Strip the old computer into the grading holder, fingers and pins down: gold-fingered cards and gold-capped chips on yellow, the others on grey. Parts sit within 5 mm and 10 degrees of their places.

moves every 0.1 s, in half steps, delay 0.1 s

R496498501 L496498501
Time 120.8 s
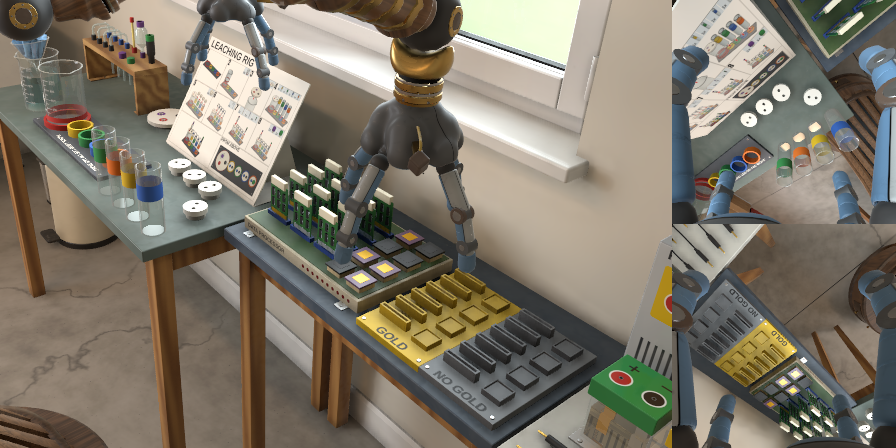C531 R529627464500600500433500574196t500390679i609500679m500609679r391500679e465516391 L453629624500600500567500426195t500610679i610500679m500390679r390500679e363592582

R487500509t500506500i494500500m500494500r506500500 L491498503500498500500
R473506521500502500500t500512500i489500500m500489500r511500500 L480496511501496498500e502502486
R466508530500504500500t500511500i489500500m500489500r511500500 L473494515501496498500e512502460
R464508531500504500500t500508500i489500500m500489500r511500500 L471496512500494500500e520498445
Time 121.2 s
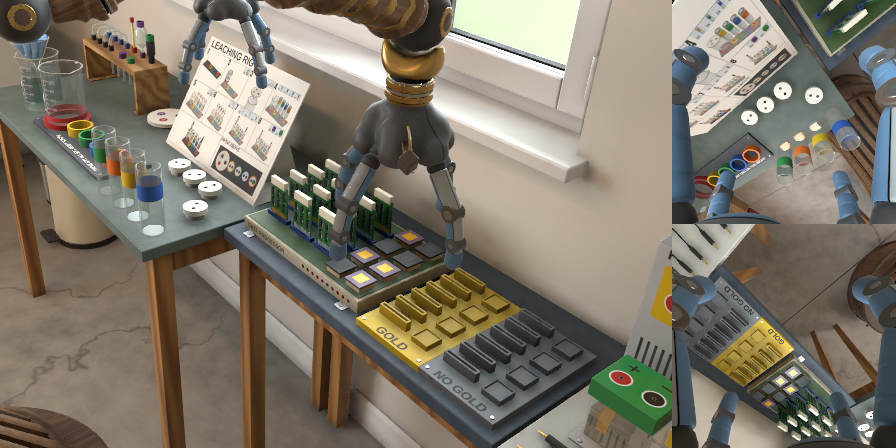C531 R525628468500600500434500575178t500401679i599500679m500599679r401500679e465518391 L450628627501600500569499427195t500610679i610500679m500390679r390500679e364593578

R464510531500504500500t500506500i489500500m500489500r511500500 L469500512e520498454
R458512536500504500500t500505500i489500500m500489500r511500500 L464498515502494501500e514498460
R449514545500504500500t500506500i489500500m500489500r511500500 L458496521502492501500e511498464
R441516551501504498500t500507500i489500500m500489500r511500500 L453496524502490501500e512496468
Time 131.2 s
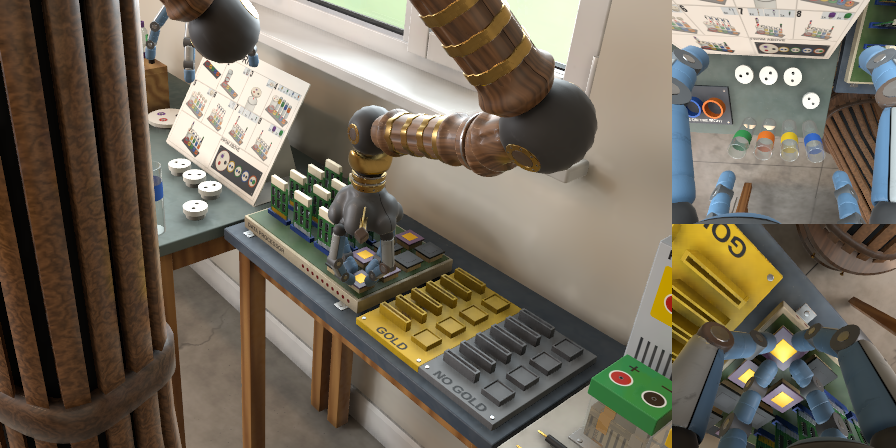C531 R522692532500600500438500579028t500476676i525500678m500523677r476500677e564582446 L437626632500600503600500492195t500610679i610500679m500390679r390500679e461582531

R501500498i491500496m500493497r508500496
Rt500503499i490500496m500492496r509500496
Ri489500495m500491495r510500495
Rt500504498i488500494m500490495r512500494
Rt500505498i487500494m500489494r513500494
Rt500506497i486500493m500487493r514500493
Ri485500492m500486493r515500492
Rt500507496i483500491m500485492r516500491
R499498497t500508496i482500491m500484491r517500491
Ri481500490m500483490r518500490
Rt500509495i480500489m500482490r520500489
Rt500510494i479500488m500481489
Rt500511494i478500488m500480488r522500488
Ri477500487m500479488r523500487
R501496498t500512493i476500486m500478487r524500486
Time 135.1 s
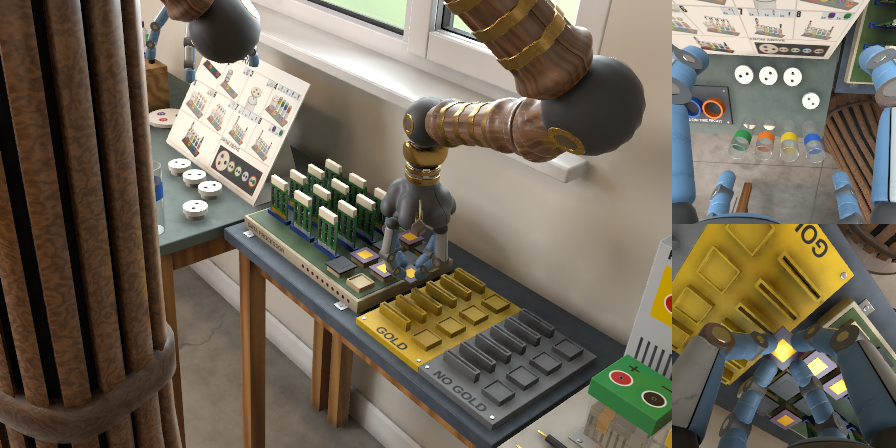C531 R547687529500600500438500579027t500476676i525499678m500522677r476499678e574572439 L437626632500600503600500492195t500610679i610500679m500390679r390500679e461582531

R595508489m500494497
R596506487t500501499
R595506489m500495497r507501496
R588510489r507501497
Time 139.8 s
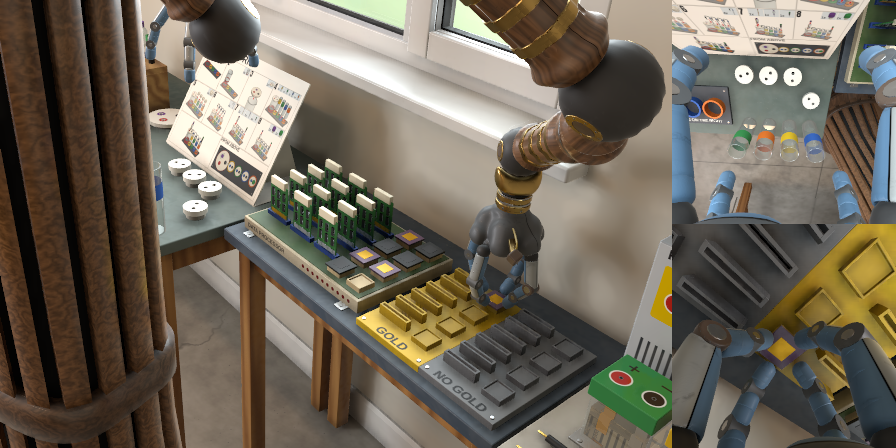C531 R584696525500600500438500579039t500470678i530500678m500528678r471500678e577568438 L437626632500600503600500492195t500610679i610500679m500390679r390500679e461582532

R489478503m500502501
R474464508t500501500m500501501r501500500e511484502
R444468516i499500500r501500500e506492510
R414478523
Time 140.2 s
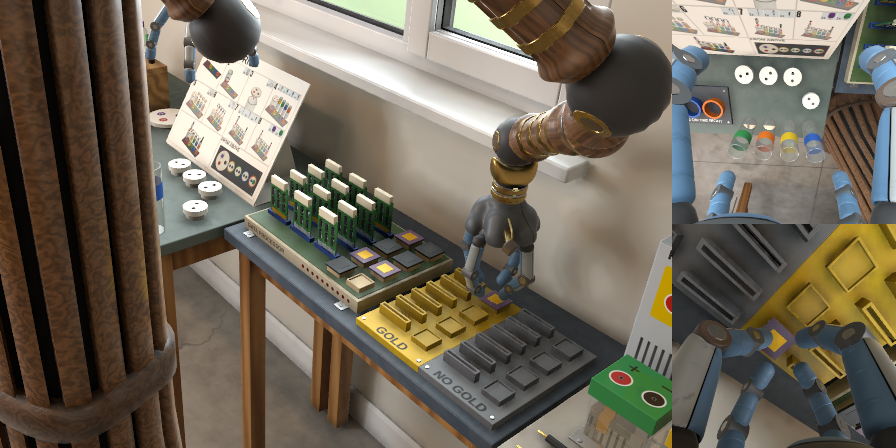C531 R578691528500600500438500579041t500470679i530500679m500530679r470500679e578566438 L437625632500600503600500492195t500610679i610500679m500390679r390500679e461581532

R399484529
R397486532
R396486531
R397486529
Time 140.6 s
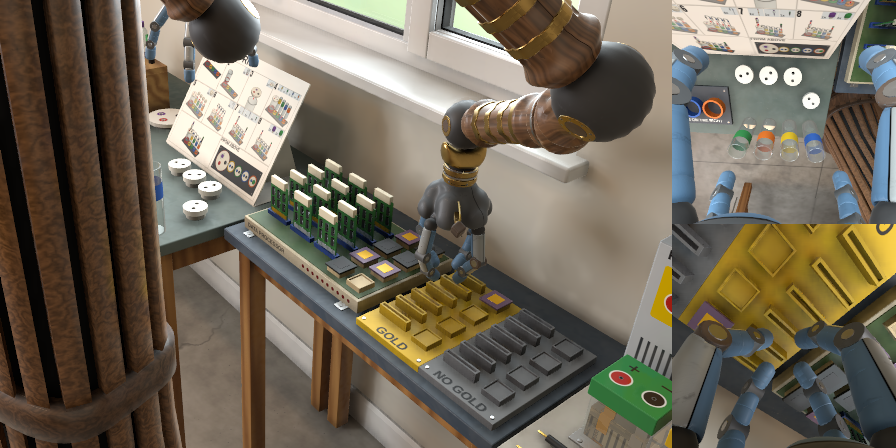C531 R558688534500600500438500579041t500470679i529500679m500530679r471500678e576569441 L437626632500600503600500492195t500610679i610500679m500390679r390500679e461582532

R399488528e482522543
R406492528
R429506521
R456518511
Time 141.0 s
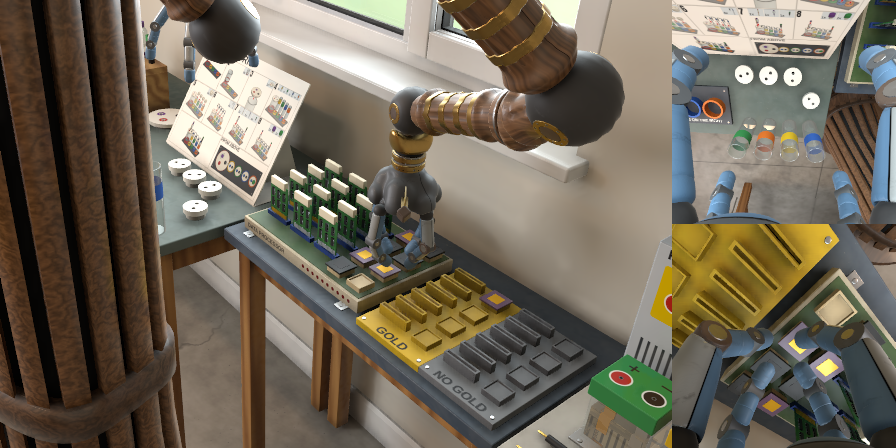C531 R536687541500600500438500579041t500470679i529500679m500530679r471500678e570576451 L437626632500600503600500492195t500610679i610500679m500390679r390500679e461582531

R479514504
hold
R498500499
hold
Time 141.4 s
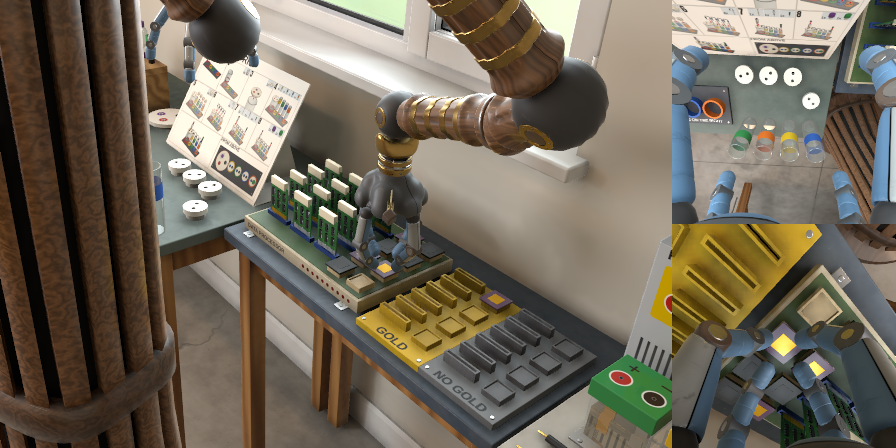C531 R533689541500600500438500579041t500470679i529500679m500530679r471500678e568577452 L437626632500600503600500492195t500610679i610500679m500390679r390500679e461582531

hold
hold
R498506499
R498516499
R497516501
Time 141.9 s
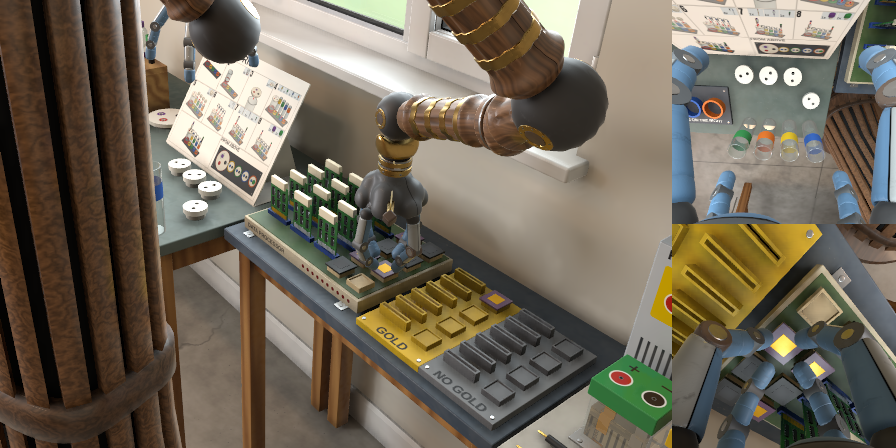C531 R534690541500600500438500579041t500470679i529500679m500530679r471500678e568578452 L437626632500600503600500492195t500610679i610500679m500390679r390500679e461582531

R497512501
hold
hold
R498500499t500503500i498500500m500498500r502500500
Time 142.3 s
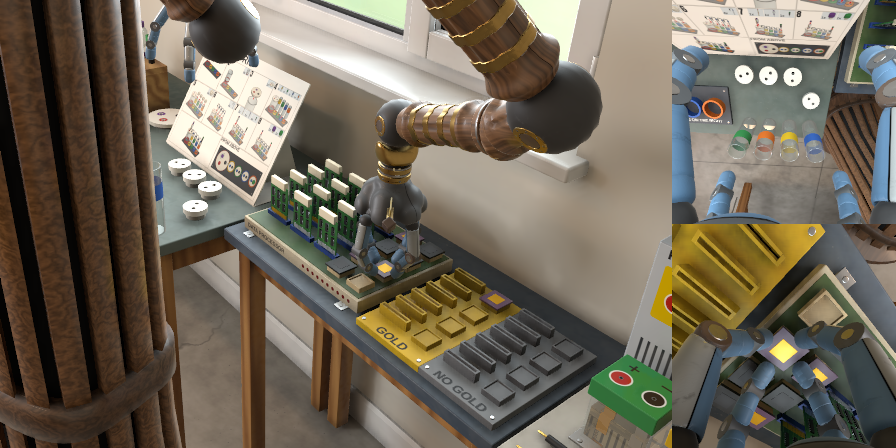C531 R533692541500600500438500579039t500470679i529500679m500528678r471500678e567579453 L437626632500600503600500492195t500610679i610500679m500390679r390500679e461582531

Rt500505500i496500500m500496500r504500500
Rt500501500i496500500r504500500
Ri501500500m500501500r505500500
Rt500507496i492500496m500492496r507500496
Rt500508497r506500496
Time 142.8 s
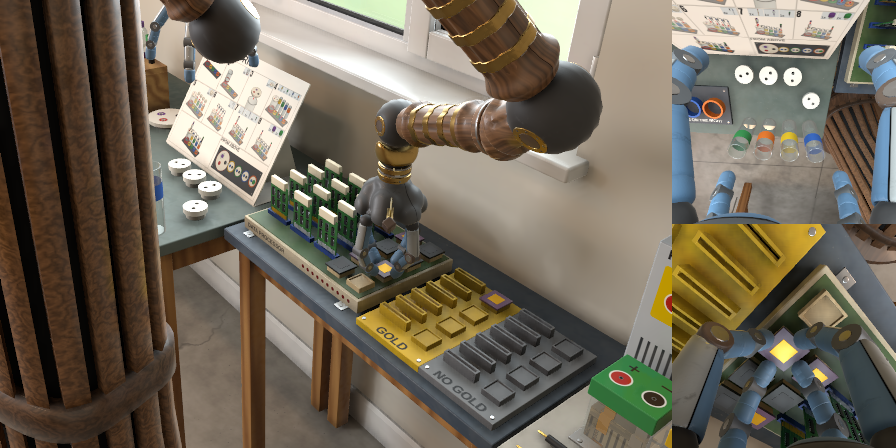C531 R534692541500600500438500579037t500471679i528500679m500527679r473500679e567579453 L437626632500600503600500492195t500610679i610500679m500390679r390500679e461582531

hold
Ri494500498r505500498
Rt500503499i493500497m501494497
R498500499i492500497m501493497r507500497
Rt500504498i491500496m501492496r508500496
Rt500505497i490500495m500490495r509500495
Rt500506497i488500494m500489495r511500495
Ri487500494m501488494r512500494
Rt500507496i486500493m501487493r513500493
R498498499
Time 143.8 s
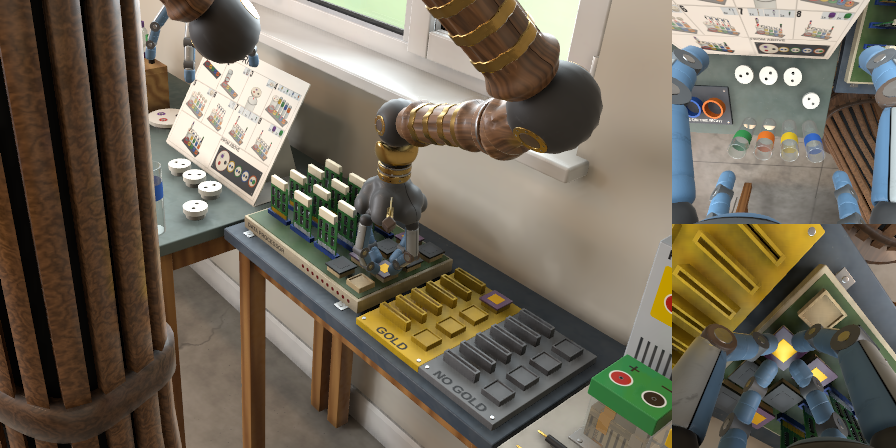C531 R533692541500600500438500579027t500477677i525500678m500523677r476500677e567578453 L437626632500600503600500492195t500610679i610500679m500390679r390500679e461582531

Rt500509495i484500492m500485492r515500492
Rt500510495i483500491m501484491r516500491
Rt500511495i482500491m501483491r517500491
Rt500511494i481500490m501482490r518500490
Rt500512493i479500489m500480489r519500489
Rt500513493i478500488m501479488r521500488
hold
Rt500514492i476500487m501477487r523500487
R498496499t500515491i475500485m501476486r524500486
Rt500516491i474500485m501475485r525500485
Ri473500484m501474484r526500484
R498494499t500517490i472500483m501473483r527500484
Rt500518489i471500482m501472482r528500483
R498492499t500519489i470500481m501471481r529500482
R498490499t500519488i469500480r530500481
hold
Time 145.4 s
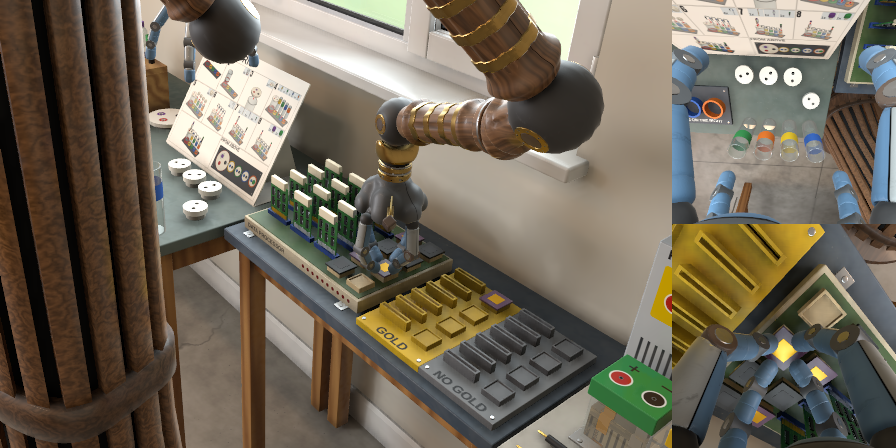C531 R534691541500600500438500579026t500477677i525500678m500523677r476500677e567578452 L437625632500600503600500492195t500610679i610500679m500390679r390500679e461582531

R497498498
R497496501
R497494501
R498494499
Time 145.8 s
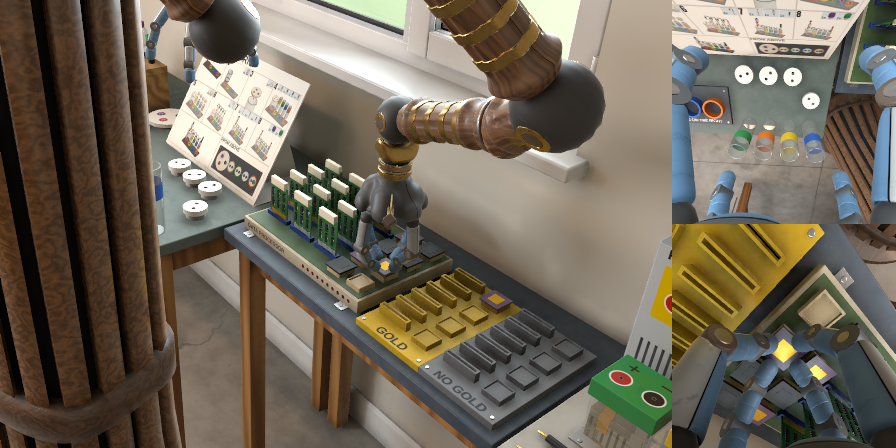C531 R534691541500600500438500579026t500477677i525500678m500523677r476500677e568578452 L437626632500600503600500492195t500610679i610500679m500390679r390500679e461582531

R497492498
R497490498
R498488499
R497488501
